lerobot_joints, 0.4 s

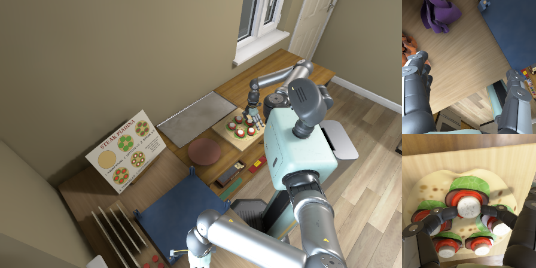R joints 79 133 -115 122 -61 -8 -57, 66 -550 44, -6 5 -100, -66 75 8, 34, tips 0 -27 129, 23 97 134, 0 25 130, -23 95 135. L joints -25 131 24 117 -66 29 -129, 450 368 296, 0 0 -100, 0 -100 0, 126, tips 0 76 145, 23 -74 147, 0 -74 147, -23 -74 147. Torso joints 804. Base. Camera 457 542 1216, -2 -64 -77, -100 3 1
{"right_j1.pos": 78.7, "right_j2.pos": 133.2, "right_j3.pos": -115.3, "right_j4.pos": 122.0, "right_j5.pos": -60.8, "right_j6.pos": -8.2, "right_j7.pos": -56.5, "right_grip.pos": 27, "right_thumb_x.pos": 0.0, "right_thumb_y.pos": -26.6, "right_thumb_z.pos": 129.1, "right_index_x.pos": 23.0, "right_index_y.pos": 96.9, "right_index_z.pos": 134.2, "right_middle_x.pos": 0.0, "right_middle_y.pos": 25.4, "right_middle_z.pos": 130.5, "right_ring_x.pos": -23.0, "right_ring_y.pos": 95.2, "right_ring_z.pos": 135.2, "left_j1.pos": -24.7, "left_j2.pos": 130.5, "left_j3.pos": 24.4, "left_j4.pos": 117.1, "left_j5.pos": -66.1, "left_j6.pos": 28.9, "left_j7.pos": -129.2, "left_grip.pos": 100, "left_thumb_x.pos": 0.0, "left_thumb_y.pos": 75.7, "left_thumb_z.pos": 144.9, "left_index_x.pos": 23.0, "left_index_y.pos": -74.1, "left_index_z.pos": 146.5, "left_middle_x.pos": 0.0, "left_middle_y.pos": -74.1, "left_middle_z.pos": 146.5, "left_ring_x.pos": -23.0, "left_ring_y.pos": -74.1, "left_ring_z.pos": 146.5, "t1.pos": 804.5, "forward.pos": 0.0, "left.pos": 0.0, "turn_left.pos": 0.0}

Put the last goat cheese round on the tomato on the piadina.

{"right_j1.pos": 78.7, "right_j2.pos": 133.2, "right_j3.pos": -115.3, "right_j4.pos": 122.0, "right_j5.pos": -60.9, "right_j6.pos": -8.2, "right_j7.pos": -56.5, "right_grip.pos": 43, "right_thumb_x.pos": 0.0, "right_thumb_y.pos": -36.6, "right_thumb_z.pos": 133.1, "right_index_x.pos": 23.0, "right_index_y.pos": 103.1, "right_index_z.pos": 129.3, "right_middle_x.pos": 0.0, "right_middle_y.pos": 35.4, "right_middle_z.pos": 135.5, "right_ring_x.pos": -23.0, "right_ring_y.pos": 102.2, "right_ring_z.pos": 129.2, "left_j1.pos": -24.8, "left_j2.pos": 130.6, "left_j3.pos": 24.4, "left_j4.pos": 117.1, "left_j5.pos": -66.1, "left_j6.pos": 28.9, "left_j7.pos": -129.1, "left_grip.pos": 100, "left_thumb_x.pos": 0.0, "left_thumb_y.pos": 75.7, "left_thumb_z.pos": 144.9, "left_index_x.pos": 23.0, "left_index_y.pos": -74.1, "left_index_z.pos": 146.5, "left_middle_x.pos": 0.0, "left_middle_y.pos": -74.1, "left_middle_z.pos": 146.5, "left_ring_x.pos": -23.0, "left_ring_y.pos": -74.1, "left_ring_z.pos": 146.5, "t1.pos": 804.5, "forward.pos": -0.1, "left.pos": 0.0, "turn_left.pos": 0.0}
